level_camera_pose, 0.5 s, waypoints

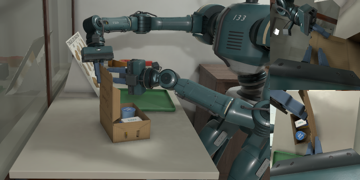R -114 296 1070, 18 91 -38, -93 3 -37, 3. L -72 258 1003, -91 6 40, 7 100 2, 22. Base. Camera 471, 1 29 96, 100 -4 0
R472574518518591462407503463003 L482564501409506540507600502022 B500500500

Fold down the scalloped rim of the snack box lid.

R472574517518590461407503463000 L488559503409510541513599504022
